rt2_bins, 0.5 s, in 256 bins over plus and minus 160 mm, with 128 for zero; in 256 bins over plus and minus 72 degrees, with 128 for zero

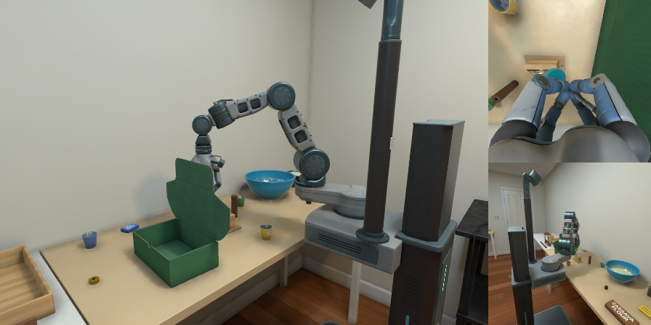R 489 335 173, 0 0 -100, 71 70 0, 7, tips 0 -13 155, 14 0 155, 0 13 155, -12 0 154. Base. Camera -332 977 504, 68 -71 -20, -72 -69 0

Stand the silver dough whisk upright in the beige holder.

0 128 112 137 128 128 128 255 128 128 128 128 128 128 128 128 128 128 128 129 128 128 128
